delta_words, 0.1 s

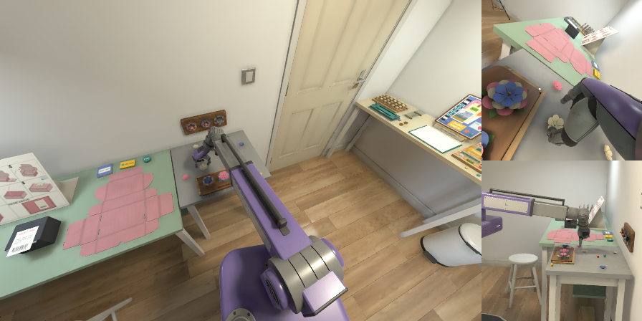R -228 754 586, 0 100 0, -96 0 -29, 31, tips 15 13 122, 15 82 123, 6 36 87, -8 31 78, -18 32 70. Base. Camera 816, 0 77 64, 100 0 0

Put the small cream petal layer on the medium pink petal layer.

R left 9 down 18 away 22 cw 2 close 1t500500500i500501500m500500500r500500499l500500500 B500500500
